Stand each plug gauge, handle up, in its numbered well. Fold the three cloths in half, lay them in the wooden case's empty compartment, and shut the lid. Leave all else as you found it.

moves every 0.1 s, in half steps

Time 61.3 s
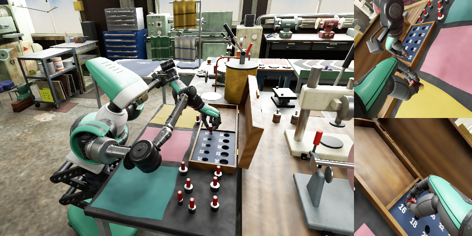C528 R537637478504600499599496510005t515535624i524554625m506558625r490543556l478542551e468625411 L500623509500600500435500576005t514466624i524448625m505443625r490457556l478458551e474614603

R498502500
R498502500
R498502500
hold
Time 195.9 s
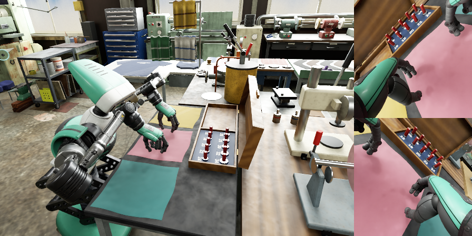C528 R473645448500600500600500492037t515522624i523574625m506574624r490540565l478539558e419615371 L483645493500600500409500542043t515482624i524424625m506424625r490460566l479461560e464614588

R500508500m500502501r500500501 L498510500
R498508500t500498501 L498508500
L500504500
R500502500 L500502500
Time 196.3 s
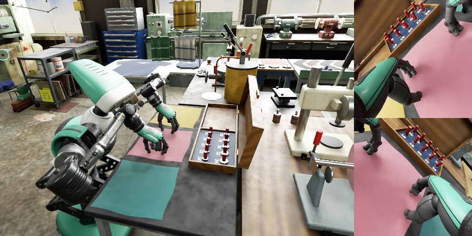C528 R473647448500600500600500492044t515518624i523576625m506576625r490540566l478539559e419616371 L483647493500600500409500542044t515483624i524424625m506424625r490460566l479461560e464614588

hold
R500500500
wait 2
R500500500 L500500500
R500504500 L500504500
R500506500 L500506500
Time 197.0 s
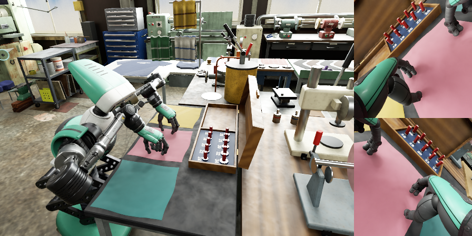C528 R473647448500600500600500492044t515518625i523576625m506576625r490540566l478539559e419616371 L483647493500600500409500542044t515483624i524424625m506424625r490460566l479461560e464615588

R498506500 L498506500
R498504500 L498508500
R500506500
hold
Rt501499500 Li500499500
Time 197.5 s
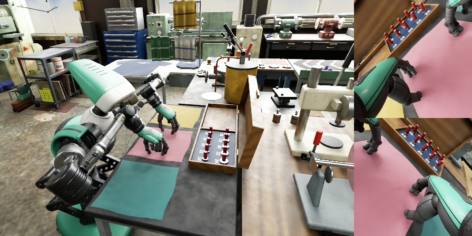C528 R473648448500600500600500492044t515518625i523576625m506576625r490540566l478539559e419617371 L483648493501600499409501542044t515483624i524424625m506424625r490460566l479461560e464615588

hold
Lm500499501
hold
Rt501499500 Lt501500501
hold
Rt501503500i500499500m500498500 Lt501496500i500501500m500501500
Rt501511499i500495500m500495499r500500498l501500499 L500506500t501487498i500506500m500506499r500500498l500500498
Rt502519497i500491499m500491498r500500497l501500497 Lt502479496i499510499m500510498r500500497l501500497
Rt502522495i499490498m500490497r500500497 Li499510499m500510498
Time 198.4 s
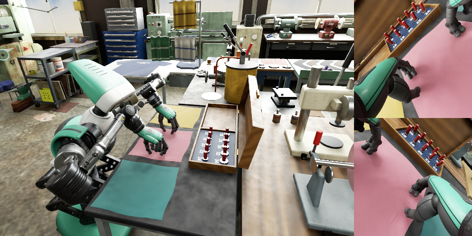C528 R473648448500600500600500492029t516527623i524573625m506570624r490540564l479539557e419617371 L484648493501600499409501542024t516468622i523426625m506431624r490460564l479461558e464615588

Rt502523494i499488498m499490498r500500497 Lt501487497i499511498m500508498r500500497l501499497
Rt499489502i500501500m500504502r500500502l500500502 L496506503t499514503i500501500m500495502r500500502l500500502
R498498500500500500500t498482504i500502501r500500502l500500502 L498498500500500500500l500500502
Ri500504501 Li501498501r500500502
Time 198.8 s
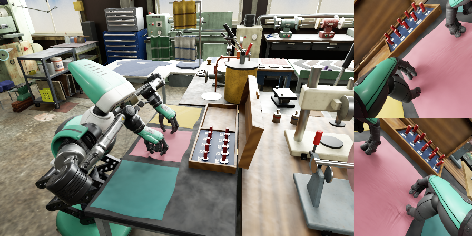C528 R473648448501600500600499492031t515526624i523572625m506571625r490540565l479539558e419617371 L484647493501600499409501542032t516475624i523428625m506428625r491460565l479461559e464615588

Rr500500502l500500502 Lr500500501l500500501
Rt500495501i500501500m500501500 Li500499500
Rt500495501i500499500 L500500500
Rt500495501i500499500
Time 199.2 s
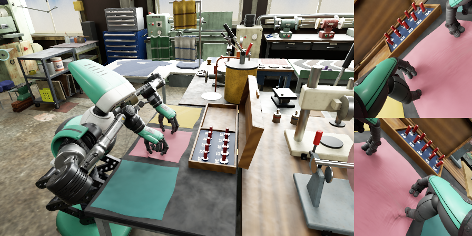C528 R473648448501600500600499492036t515522624i523573626m506572625r490540566l479539560e419617371 L484647493501600499409501542036t515478625i524427625m506428625r491460566l479461559e464615588

R500502500
hold
Rt500496500
hold
Rt500497500
hold
R498498500t500502500i500498500m500499500 L500498500t500499500i500502500m500501500
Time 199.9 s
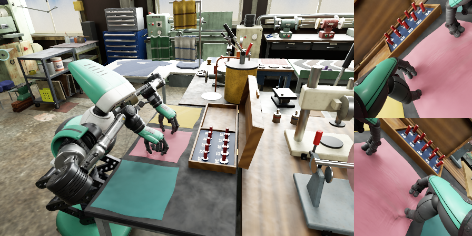C528 R473648448501600500600499492037t515520624i523572626m506572625r490540566l479539560e419617371 L484647493501600499409501542036t515478625i524427625m506428625r491460566l479461559e464615588

R498490500t500507499i500496499m500497499r500500498l500500498 L500494500
R500484500t500506499i500497499 L500490500t500502500i500498500m500498500
R500484500t500501500i500501500m500501500r500500499l500500499 L500490500
R498490500t500493501i500507501m500506501r500500501l500500501 L500492500t500505500i500495500m500495500
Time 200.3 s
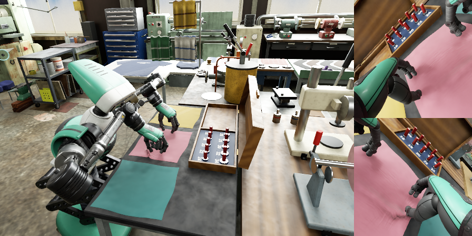C528 R473645448501600500600499492031t515525624i523570625m506571625r490540565l478539558e419616371 L484646493501600499409501542039t515480625i524426625m506426625r491460566l479461559e464614588

R496496501t500491501i500508501m500507501 Lt500504500m500496500
R494500501 Lt500505500i500496500m500496500
R492500501t500494500i500505500m500505500 Lt500505500i500496500m500496500
R492498503i500503500m500503500 Li500496500m500496500
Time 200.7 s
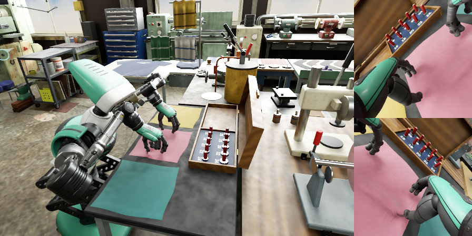C528 R472645448501600500600499492048t515516625i523579626m506579625r490540566l478539559e419616371 L484645493501600499409501542050t515485625i524421625m506421625r491460566l479461559e464614588

Rt500495500i500505500m500505500 Lt500504500i500496500m500496500
R498504500 L498502500
R498510500 L498506500
R500514500 L500508500
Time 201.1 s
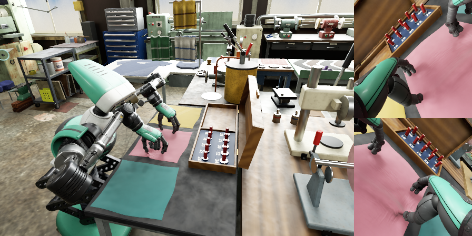C528 R471646448501600500600499492055t515512625i523582626m506582625r490540566l478539559e419616371 L484646493501600499409501542056t515488625i524418625m506418625r491460566l479461559e464614588

R500512500 L500506500
R500510500 L500504500
Rt500499500
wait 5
R498500500 L498502500
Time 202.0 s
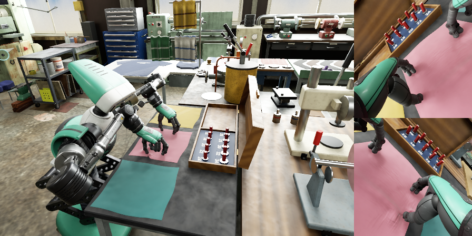C528 R472648448501600500600499492056t515511625i523582626m506582625r490540566l478539559e419617371 L484647492501600499409501542056t515488625i524418625m506418625r491460566l479461559e464615588

R498502500 L498504500
R500504500 L500506500
R500506500 L500508500
Rt501499500
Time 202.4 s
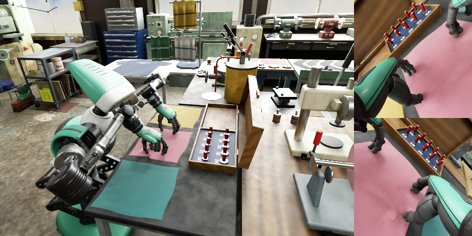C528 R472648448501600500600499492056t515512624i523582626m506582625r490540566l478539559e419617371 L484647492501600499409501542056t515489624i524418625m506418625r491460566l479461559e464615588

L500506500
hold
R500504500
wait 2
Rt500501500m500499500 Lt500496500i500502500m500501500
Rt501512499i500495499m500495499r500500499l501500499 Lt501488499i500505500m500505500r499500498l500500499
Rt502522497i499490499m500490498r500500497l501500497 Lt501481497i499509499m500509498r500500497l500500497
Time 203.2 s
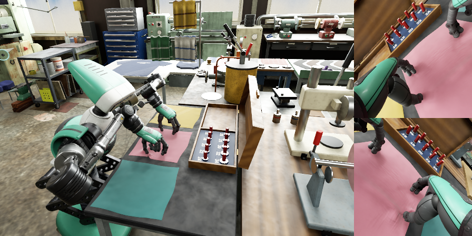C528 R471648448501600500600499492052t515513624i523580625m506580625r490540565l479539559e419617371 L484647492501600499409501542051t515485624i524421625m506418625r490460565l479461559e464615588

Rt502529494i499486498m500486497 Lt501479497i499509499m500510498l501500497
Rt502523496r500500497 Lt501486498m500508499r500500497
Rt500507499i500493499m500494500r500500497l501500498 Lt500496500i500506500r500500497l501499498
Rt499496502l501501498 Lt499514503i501498501m500496502r500500502l500500502
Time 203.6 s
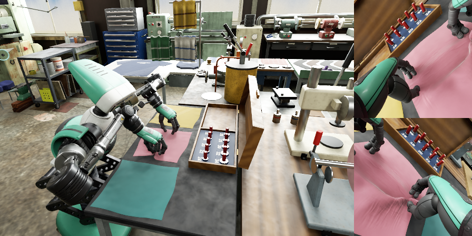C528 R472648448501600500600499492017t516537621i523570624m506568623r490540562l479540556e419617371 L484648492501600499409502542028t516470622i523426625m506428624r490460561l479460555e464615588

Rt499494502i500497500m500500501l500500499 Li501496501m500494502r500500502l500501503
Rt499489503i501502501m500504502r500500502l500500501 Lt499512501m500495501
Rt499485502i501506501m500509502r500501504 Lt500511500i500496500r500500502l500500502
Rt499484502i501508501m500509502l500500502 Lt500511500i500496500m500497500
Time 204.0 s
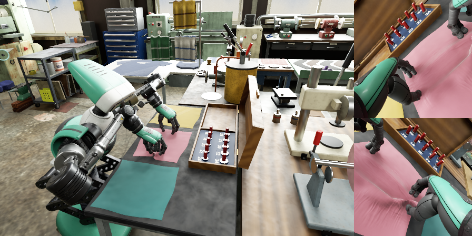C528 R472648448501600500600499492030t515527623i523572625m506572625r491540564l479540556e419617371 L484648492501600499409501542043t515481624i524424625m506424625r491460565l479461559e464615588

Rt499484502i500508501m500508501r499501503 Lt500509501i500496500m500497501
Rt500486501i500506500m500506500l500500502 Lt500507501i500496500m500497501
Rt500487501i500504500m500505500r500500501 Lt500507501m500497501
Rt500488500i500501500l500500502 Lm500497501
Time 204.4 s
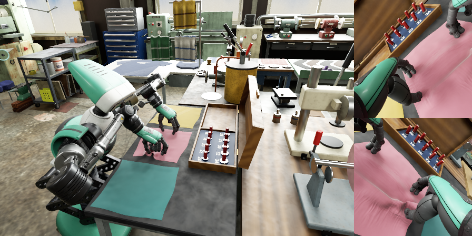C528 R472648448501600500600499492046t515519624i524580625m506579625r490541566l479540558e419617371 L484648492501600499409501542047t515484624i524420625m506423625r491460565l479461559e464615588

Rt500489500i500499500 Li500501500
Rt500498500i500499500m500500501l500499501 Lt500500501i500505500m500501500
Rt501512499i500495499m500496499r500500499 Lt501490499m500505499l500500499
Rt502526496i499489499m500489498r500500497l500500498 Lt502478496i499510499m500511498r500500498l500500497
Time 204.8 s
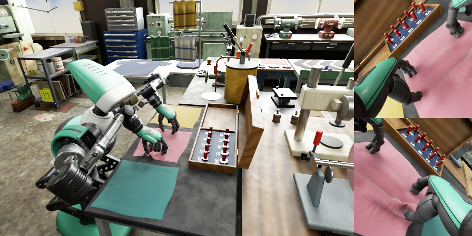C528 R471648448501600500600499492045t515517624i524577625m506578625r490541565l478539559e419617371 L484648492501600499409501542042t515482624i524424625m506426625r491460565l479461559e465615588

Rt503537489i499484497m499483495l501500497 Lt502471492i499512498m500514496r500500497l501500497
Rt503532490i499486497m499486496r500500497l501501497 Lt502480495i499510498m500509498
Rt501512497i499491499m500492499r500500497l501501497 Lt499515503i500499500m500493502r500500502l500500502
Rt499497503i500497500m500498501l500500498 Lt498521505i500498501m500490503r500500502l500500502
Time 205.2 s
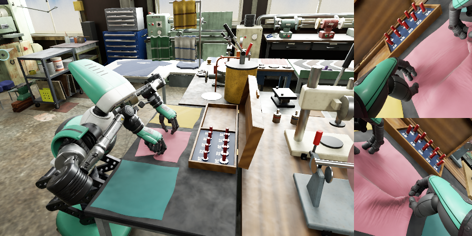C528 R472648448501600500600499492001t518548617i523565624m506564622r490541561l479540555e419617371 L484648492501600499409501542023t516468622i523428624m506432624r491460564l479461558e465615588

Rt499491505i500500501m500501502r499500500l501500500
Rt498481506i501505501m500506502r500500502l500500502 Lt499509501i501499501m500497501r499500501l500500501
Rt498477506i501508502m501509503l500500502 Lt500506501i501499501l500500501
Rt499479504i501509502r500500502 Lt500505501m500499501
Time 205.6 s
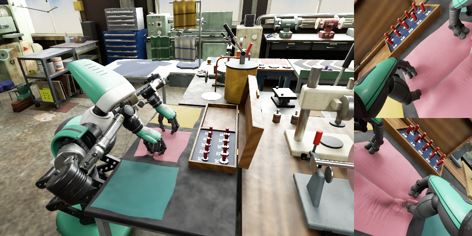C528 R472648448501600500600499492023t516531623i523568625m506570625r490541563l479540557e419617371 L484648492501600499409502542036t515479624i524427626m506427625r490460566l479461559e464615588

Rt499483502i501509501m500505501r500500502l500500502 Lt500504501
Rt499485501m500503501 Lt500504501m500499501
Rt499487501i500505501m500503501r500500502l500500502 Li500498500
Rt499495501i500499501m500499501 Lt500500501i500501500m500501501
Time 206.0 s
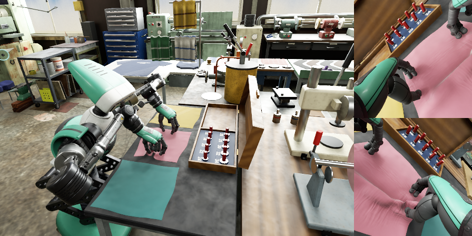C528 R472648448501600500600499492038t515521624i524575626m506573625r490541565l479540559e419617371 L484647492501600499409501542037t515479624i524427626m506428625r490460566l479461559e464615588

Rt500506500i499497500m500498500 Lt500494499i500505499m500503499
Rt501517497i499493498m500494498r500500498l501500498 Lt501487497i499509498m500506498r500499498l500500498
Rt502524494i499489497m500490496r500500497 Lt501483496i499510498m500509497r500500497l501500497
Rt502520495i500492498m500493497l501500497 Lt501487497i499505499m500505499
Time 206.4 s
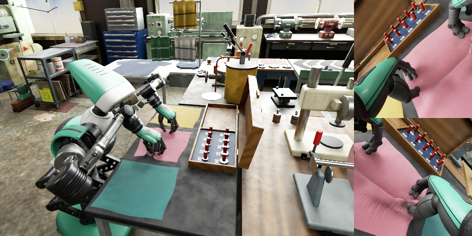C528 R471648448501600500600499492013t516538621i523567624m506565623r490541563l479540557e419617371 L484648492501600499409501542017t516467622i523436624m506435623r490460564l479461557e464615588

Rt499489502i501502501m500504502r500500502l500500502 Lt501496499r500500497l501499497
Ri501505502r500500502l500500502 Lt499512503i501492502m500494502r500500502l500500502
Ri501506502 Li501490502r500500502l500500503
Rt500489502i500505502m500503501r500500501l500500501 Li501489502l500500503
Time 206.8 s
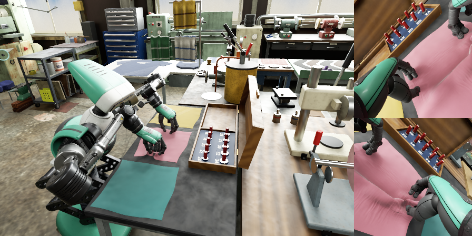C528 R471648448501600500600499492027t515527624i524570625m506569625r490541565l479539559e419617371 L484648492501600499409501542024t515471623i523432625m506431625r490460564l479461558e464615588

Rt500492501i500504501m500503500 Lt500508501i501491501m500496501r500500502l500500502
R500500500t500492501 L500500500500500500500t499509501i501493501m500497501
Rt500492501i500505500m500501500 Lt499509501i501493501
Lt500506501m500498501
